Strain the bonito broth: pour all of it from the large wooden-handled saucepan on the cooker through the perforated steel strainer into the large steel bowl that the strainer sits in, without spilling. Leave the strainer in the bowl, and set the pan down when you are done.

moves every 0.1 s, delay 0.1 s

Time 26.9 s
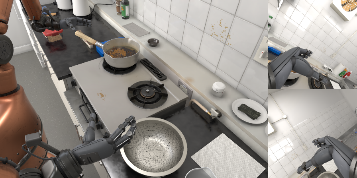C543 R484598325526499596595482474081t513490603i518589604m503590605r489590602e395552284 L435619486579504439439500421081t513510603i518411604m503411605r489410602e381550469

hold
R500502500 L500502500
R500507500e500507500 L500507500e500507500
R500514500e499515500 L500514500e500515499
R500520500e499521500 L500521500e500521500
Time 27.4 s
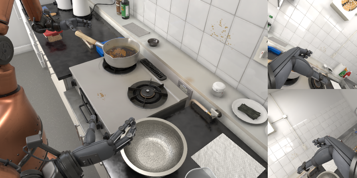C543 R484602325526500596595482474081t513490603i518589604m503590605r489590602e395555284 L435622486579504439439500421081t513510603i518411604m503411605r489410602e381553469

R500525500e501523500 L500525500e500524502
R499526500e502524499 L499526500e500525503
R499523500e501522500 L499523500e500523501
R500521500e500521500 L500520500e500521500
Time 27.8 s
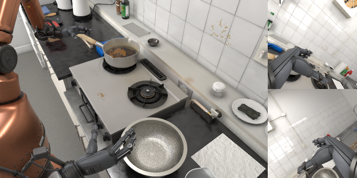C543 R484611325526499596595482474081t513490603i518589604m503590605r489590602e396563284 L435632486579504439439500421081t513510603i518411604m503411605r489410602e381561470

R500519500e500520500 L500519500e500520499
R500521500e500521500 L500521500e500521500
R500521500e500521500 L500521500e500522500
R500520500e500521500 L500520500e500521500
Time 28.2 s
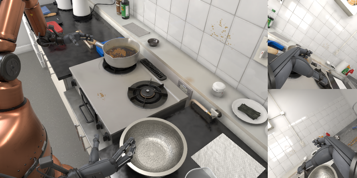C543 R484620325526499596595482474081t513490603i518589604m503590605r489590602e396572284 L435641486579504439439500421081t513510603i518411604m503411605r489410602e381570470

R500520500e500520500 L500520500e500520499
R499519500e499520500 L499519500e500520499
R499517500e498519501 L499516500e500518497
R500510500e497513501 L500510500e499512496
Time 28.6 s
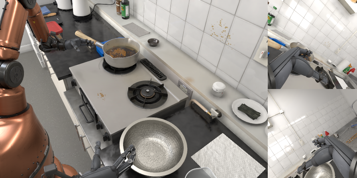C543 R484629325526499596595482474081t513490603i518589604m503590605r489590602e396581284 L435649487579504439439500421081t513510603i518411604m503411605r489410602e381579470

R500503500
hold
hold
hold
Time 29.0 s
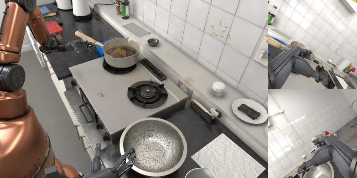C543 R484630325526499596595482474081t513490603i518589604m503590605r489590602e395584284 L435651487579504439439500421081t513510603i518411604m503411605r489410602e381582469

hold
R500500501
R500501503 L500500500500501500500
R501503511501501502500 L501500500500504502500
R502505521502502504500 L503500500500506503500
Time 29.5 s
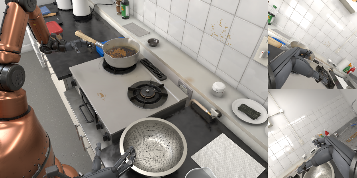C543 R484631326527499596595483474081t513490603i518589604m503590605r489590602e395584285 L435651486578504438438499422081t513510603i518411604m503411605r489410602e381582469

R504507533503502507500 L504500501499509504500
R505510542504503509500 L505499502499512506500
R504511548504503510500 L506499503499513508500
R502512550505502512500 L506498503500514509500
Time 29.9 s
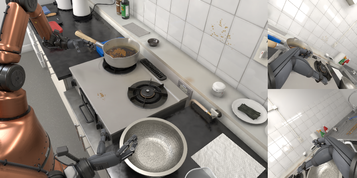C543 R486634341530498595595494470081t513490603i518589604m503590605r489590602e398584289 L437651487568510427427494432081t513510603i518411604m503411605r489410602e382582468

R500511551505501513500 L505497504500514509500
R498511550505501513500 L504497505500513510500
R496511551505500514500e510498527 L503497506501512511500
R494511550505499515500e509497528 L503496506502512512500
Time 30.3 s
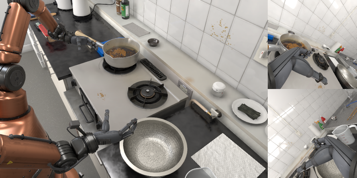C543 R486639363532497595594515468081t513490603i518589604m503590605r489590602e403584298 L438650488550518415417482447081t513510603i518411604m503411605r489410602e384582468

R492510550504498515500 L502495508503511513500
R491510550504497516500 L501495509503510513500
R489510548505496516500 L501495510504509513500
R487509548505496516500 L502495511505508514500
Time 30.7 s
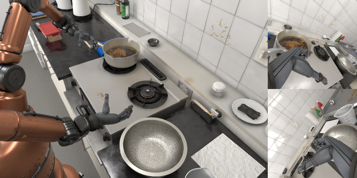C543 R482644384530497596589538474081t513490603i518589604m503590605r489590602e407583309 L438649491531530410414468460081t513510603i518411604m503411605r489410602e386582467

R485509548504495516500 L501495512505507514500
R484510547504494516500 L500495514506507514500
R482509546505493517500e507506519 L501495515507506514500
R482509544505493517500 L502495516507505514500
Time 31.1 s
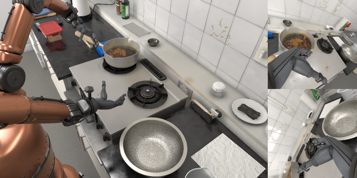C543 R475649407521497598576563485081t513490603i518589604m503590605r489590602e411586319 L438647498512544411420452465081t513510603i518411604m503411605r489410602e390583467

R481508543505493516500 L501496517508504514500
R480509541504493515500 L502497518510503514500
R478509540505492515500 L502498519511503514500
R478509539505491515500 L503498520511502513500
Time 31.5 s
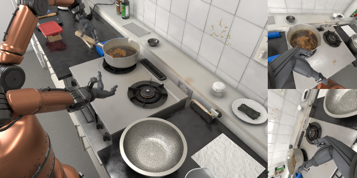C543 R467652423513494599563578496081t513490603i518589604m503590605r489590602e414590324 L439646505499556417428442462081t513510603i518411604m503411605r489410602e393585468

R479509538505491515500 L503499521511501512500
R477509538505491515500 L504500521512500512500
R477508535506492515500 L504502521512500511500
R477508534506491515500 L505503521513500511500
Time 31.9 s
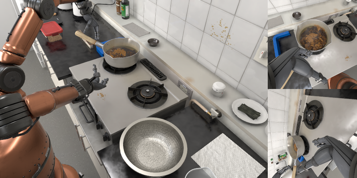C543 R457656440502488599543590510081t513490603i518589604m503590605r489590602e420600328 L440647514487568428439437452081t513510603i518411604m503411605r489410602e398589469

R477509534506491515500 L506505522514499510500
R476509533506491514500 L507506522514498509500
R476509532506491514500 L507508522514498509500
R476509531507491514500 L508509521515498508500
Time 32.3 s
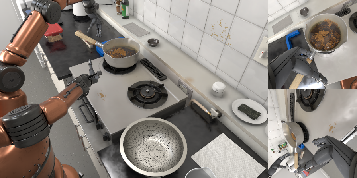C543 R445659456492478597518596524081t513490603i518589604m503590605r489590602e427620335 L443650526477579444450441437081t513510603i518411604m503411605r489410602e405596470

R477509530507491515500 L508511519515498507500
R477509528507491514500 L507514517513498506500
R477508528507492513500 L505518514511498505500
R479508527507493512500 L504521510508499503500
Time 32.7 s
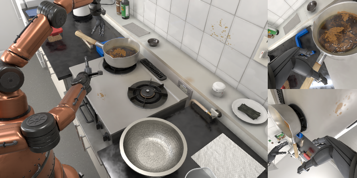C543 R436662467486467593496594533081t513490603i518589604m503590605r489590602e427635341 L445655533471586458457449426081t513510603i518411604m503411605r489410602e409598469

R483506523505494509500 L502520504505500502500
R489504516503496506500e492523515 L500518501503500501500
R494502509502498503500e495513509 L499511500
R497501504e498505505 L499505500
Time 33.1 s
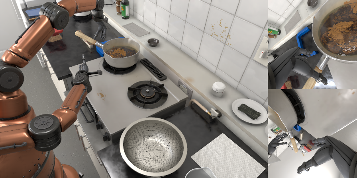C543 R430664476483459589482590539081t513490603i518589604m503590605r489590602e424648350 L446664535469588464459453422081t513510603i518411604m503411605r489410602e412600468

hold
hold
L500499499
hold
hold
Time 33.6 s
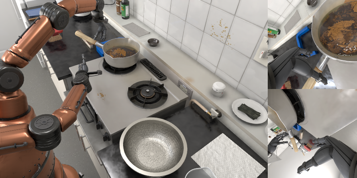C543 R430665477483458589482590539081t513490603i518589604m503590605r489590602e424649351 L446664535469588464459453422081t513510603i518411604m503411605r489410602e412600468

L499501500
L497503499
L494509496
L491514494500499500500
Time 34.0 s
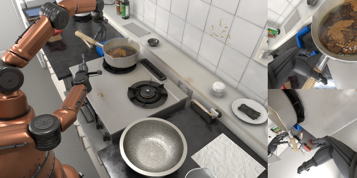C543 R430665477483458589482590539081t513490603i518589604m503590605r489590602e424649351 L446665535469588464459453422081t513510603i518411604m503411605r489410602e412600468

L488519493
L488520492
L490519492
L493517493
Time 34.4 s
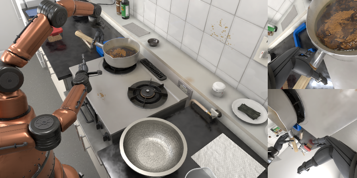C543 R430665477483458589482590539081t513490603i518589604m503590605r489590602e424649351 L441674532470588463459453422081t513510603i518411604m503411605r489410602e410596466

L494516493
L494515493
L495513494
L496511495
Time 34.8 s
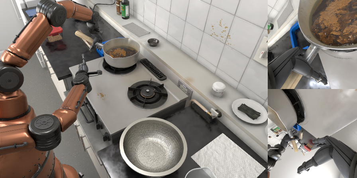C543 R430665477483458589482590539081t513490603i518589604m503590605r489590602e424649351 L438680529469588463459453422081t513510603i518411604m503411605r489410602e410595466

L497508496
hold
hold
L499501499
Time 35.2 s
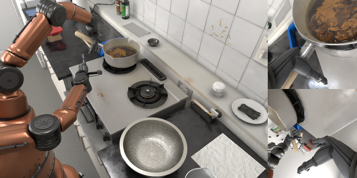C543 R430665477483458589482590539081t513490603i518589604m503590605r489590602e424649351 L437683528470588463459453422081t513510603i518411604m503411605r489410602e410595466

hold
hold
hold
Lt514493501i500501500m500509500r500507500
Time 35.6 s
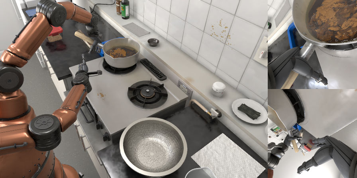C543 R430665476483458589482590539081t513490603i518589604m503590605r489590602e424649351 L437683528470588463459453422081t513511603i518411604m503411605r489410602e410595466

Lt521488500i500507502m500519501r500515502
Lt520488499i501519504r499519502
Lt514492498i502519503m499517499r497519501
Lt509497498i502519502m500518497r498518499
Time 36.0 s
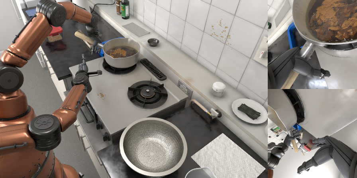C543 R430665476483458589482590539081t513490603i518589604m503590605r489590602e424649351 L437683527470588463459453422063t533500603i518422607m503427606r489426604e410595465

Li501519500m501517496r500518497
Lt504499499i500519498m501517494r502517496
Lt507498498i499518497m501516493r502516494
Lt512495496i498518495m500515492r502516493
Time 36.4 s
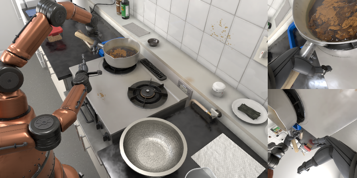C543 R430665476483458589482590539081t513490603i518589604m503590605r489590602e424649351 L437683528469588463459453422039t540498602i520446607m504448601r489447601e410595466

Lt514493493i498516494m500514490r502515492
Lt514491491m500513489r502514491
Lt507492494i499507496m500511489r502513490
Lt497494499i499504497m500510488r502511489
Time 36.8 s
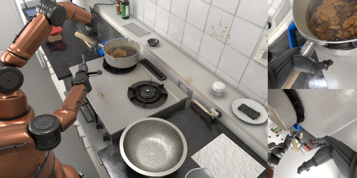C543 R430665476483458589482590539081t513490603i518589604m503590605r489590602e424649351 L437683528469588463459453422016t554492595i518463602m504463591r491463592e410595466

Lt493494501i499503497m501509488r502510488
Lt493493500i499503497m501507487r501509487
Lt497492497i500503496m500504489r501507488
Lt498492496i500503496m500501492r500504490
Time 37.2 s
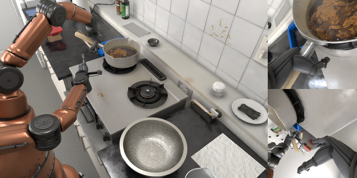C543 R430665476483458589482590539081t513490603i518589604m503590605r489590602e424649351 L437684528469588463459453422000t551484594i517467598m505475576r493477578e410595466

Lt498493496i500502496m500499494r500501493
Lt498493496i499502496m500498495r500499494
Lt497494496i499502496m500498495r500499495
Lt496495495i499503495m500498495r500498495
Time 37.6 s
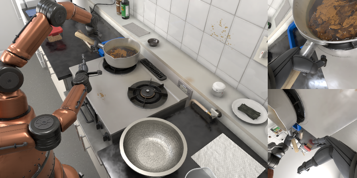C543 R430665476483458589482590539081t513490603i518589604m503590605r489590602e424649351 L437683528469588463459453422000t549475589i517471593m505475567r493480567e410595466

Lt496496495i500502495m500498495r500498495
Lt496497495i500502495m500497495r500498495
Lt496498495i500501495m500497495r500498495
Lt496498495i500501495r500498495
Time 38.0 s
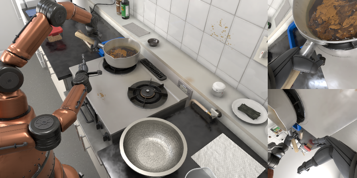C543 R430665476483458589482590539081t513490603i518589604m503590605r489590602e424649351 L437684528469588463459453422000t544469583i516474586m505472561r493477560e410595466

Lt496498495i500501495m500497495r499498495
Li500501495m500498494r499498495
Li500501495m500498494r499498495
Li500500495m500498493r500498495
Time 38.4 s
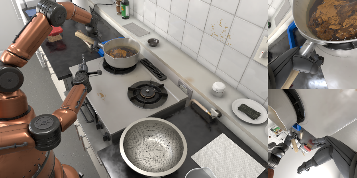C543 R430665477483458589482590539081t513490603i518589604m503590605r489590602e424649351 L437684528470588463460453421000t539467577i516475579m504470559r492476558e410595466

hold
hold
L500498498500500501500
L500498494500498501500
L500498490501495500500i500500495m500497496
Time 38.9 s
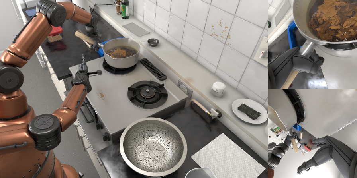C543 R430665477483458589482590539081t513490603i518589604m503590605r489590602e424649351 L437684528470588462460453421000t539467577i516475575m504470559r492475557e410595466

L500498486501492500500m501497495
L499498482501489501500i500500495
L499498480501487501500i500499495m501498493
L500498479500486501500i500499495m501499492
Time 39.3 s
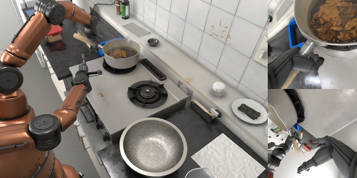C543 R430665477483458589482590539081t513490603i518589604m503590605r489590602e424649351 L437684521476588459472453416000t539467577i516475570m505469559r492475556e411590461

L501498479500486501500i500498495m501499491
L502498480501486501500
L503497480501486500500
L504497480501486500500
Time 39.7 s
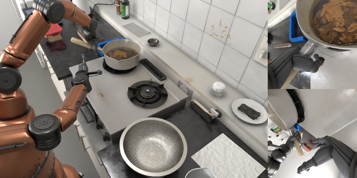C543 R430665477483458589482590539081t513490603i518589604m503590605r489590602e424649351 L437684513484588455488453413000t539467577i516473565m505469558r492474556e412587457

L506498480501485500500i501498496m500497496
L507498481500485500500m499497495
L508497482500485500500i501498496
L508497482501484501500i500498496m500498493
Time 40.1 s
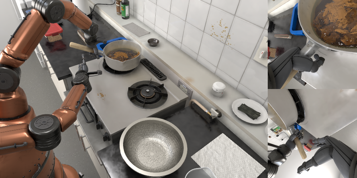C543 R430665477483458589482590539081t513490603i518589604m503590605r489590602e424649351 L439684504493588452505453412000t539467577i516472562m504468558r492474556e414584451

L510497483501484500500m501499492
L510498483501484500500m502499491
L510498485501484500500
L510497486501485500500
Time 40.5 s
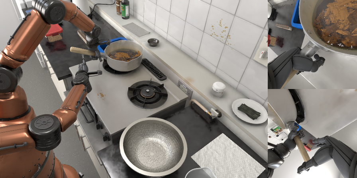C543 R430665477483458589482590539081t513490603i518589604m503590605r489590602e424649351 L444684495504587451526452416000t539467577i516471562m504469558r492474556e418582445

L509497490502487500500m500497495
L507497493502490500500
L503498497501493499500m500498494
L501498500m501499493
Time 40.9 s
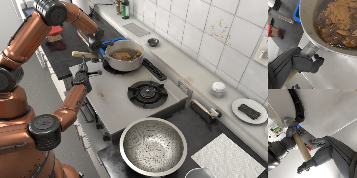C543 R430665476483458589482590539081t513490603i518589604m503590605r489590602e424649351 L448684490510587453537452420000t539467577i516471562m504468558r492474556e420582442

Lm502499491
Lm502500490
hold
hold
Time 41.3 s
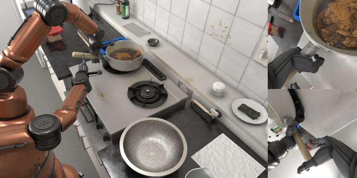C543 R430665476483458589482590539081t513490603i518589604m503590605r489590602e424649351 L448684490511587452538452421000t539467577i516471562m505469558r492474556e420582442

R499499502
R498499504500502501500
R496498511500505502500
R493496518501507503500
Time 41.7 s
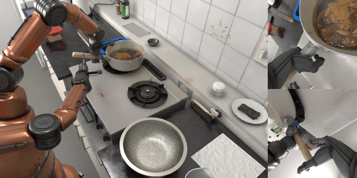C543 R430664477485458589482590539081t513490603i518589604m503590605r489590602e424649351 L448684490511587452538452421000t539468577i516471562m505469558r492474556e420582442

R492494522501508503500
R492493523501507503500
R495493521500505502500 Lm500497495
R497492519500503501500
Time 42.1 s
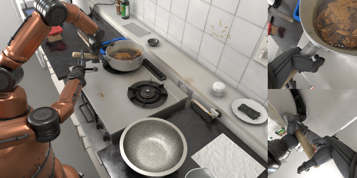C543 R427662486496457590482589542081t513490603i518589604m503590605r489590602e421647359 L448684490511587452538452421000t539468577i516471562m505469558r492474556e420582442

R499491517
R499492516 Lm500498493
R499493514 Lm500499492
R499493512 Lm500500490
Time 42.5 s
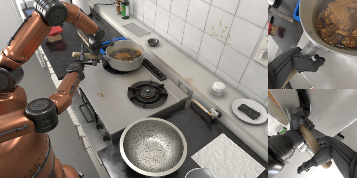C543 R427659494498457590482589542081t513490603i518589604m503590605r489590602e417644367 L448684490511587452538452421000t539468577i516470562m504468558r492474556e420582442

R500495508
R500497504
Lm501497495
hold
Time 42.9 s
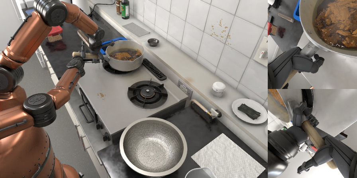C543 R427657498498457590482589542081t513490603i518589604m503590605r489590602e415643371 L448684490511587452538452421000t539467577i516470562m504469558r492474556e420582442

Lm502497495
Lm502498493
Lm503499492
Lm502499490
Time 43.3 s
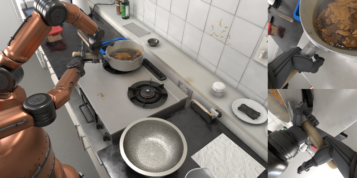C543 R427657498498457590482589542081t513490603i518589604m503590605r489590602e415643371 L448684490511587452538452421000t539468577i516470562m506468558r492474556e420582442

hold
R499499500
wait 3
Rt518511500m500487500r500491501
Rt522520501m500481501r500481503
Rt519533500m499484502r498481502 Lm498498494
